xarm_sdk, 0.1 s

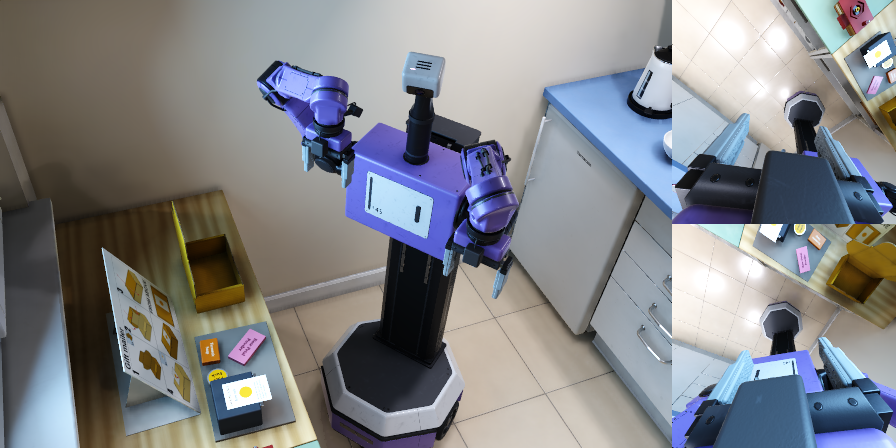R 347 -86 594, 0 0 -100, 0 -100 0, 94. L 477 341 613, 0 0 -100, 0 -100 0, 94. Base. Camera 1417 598 1629, -62 -38 -69, -54 84 3
right.set_servo_cartesian([347.5, -86.4, 594.2, -180.0, -0.1, 0.1])
right.set_gripper_position(850)
left.set_servo_cartesian([477.0, 340.7, 612.9, 180.0, 0.0, 0.0])
left.set_gripper_position(850)
base.move(0.0, 0.0, 0.0)

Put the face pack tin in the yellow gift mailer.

right.set_servo_cartesian([353.9, -88.7, 585.0, -180.0, -0.3, 0.8])
left.set_servo_cartesian([477.4, 341.0, 612.6, 179.9, 0.0, 0.0])
